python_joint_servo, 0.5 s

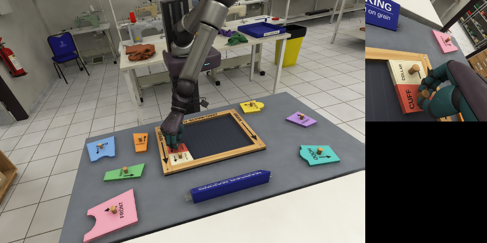R joints -18 61 -37 116 -2 -21 49, 505 -170 878, 4 -10 -99, 75 -65 9, 6, tips 15 36 124, 24 59 125, 6 56 125, -10 43 56, -22 42 51. Torso joints 783. Base. Camera 1116 -212 1431, -80 11 -59, 22 97 -12
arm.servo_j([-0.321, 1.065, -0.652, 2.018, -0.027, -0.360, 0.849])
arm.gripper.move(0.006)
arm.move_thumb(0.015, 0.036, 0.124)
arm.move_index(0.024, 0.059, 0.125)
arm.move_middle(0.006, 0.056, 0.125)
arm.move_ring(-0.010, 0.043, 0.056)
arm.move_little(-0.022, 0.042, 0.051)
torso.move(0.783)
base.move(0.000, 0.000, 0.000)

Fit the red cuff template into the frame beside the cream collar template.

arm.servo_j([-0.327, 0.959, -0.659, 2.052, -0.080, -0.330, 0.819])
arm.gripper.move(0.023)
arm.move_thumb(0.015, 0.027, 0.123)
arm.move_index(0.024, 0.064, 0.125)
arm.move_middle(0.006, 0.066, 0.125)
arm.move_ring(-0.010, 0.043, 0.060)
arm.move_little(-0.021, 0.039, 0.054)
